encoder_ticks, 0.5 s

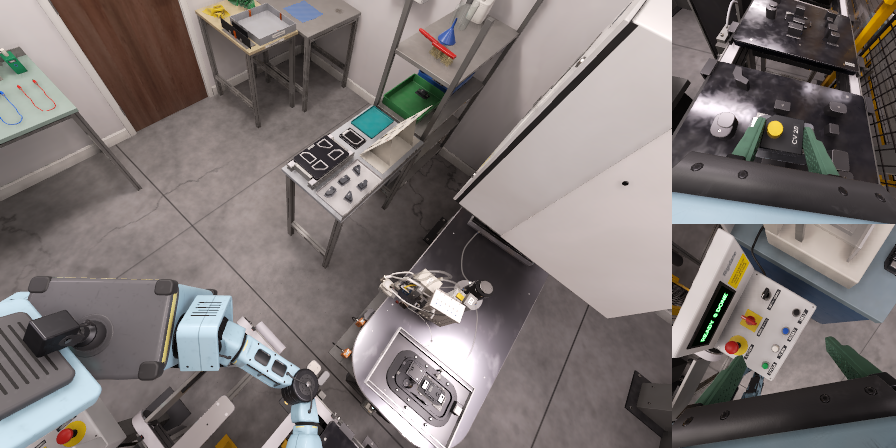R joints 53 108 -21 139 -75 82 41, 279 -394 315, 28 0 -96, -1 -100 0, 110. L joints 53 58 -28 77 29 -72 -129, 567 649 181, 49 51 -70, 72 -69 0, 51. Torso joints 507. Base. Camera 103 500 1337, -45 13 -88, 1 99 14
2655,3280,1806,3634,1200,2981,2517,110,2656,2713,1734,2922,2375,1224,575,51,507,0,0,2048

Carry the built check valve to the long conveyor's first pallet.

2655,3280,1805,3634,1200,2981,2517,110,2672,2639,1705,2735,2336,1371,540,41,507,0,0,2048
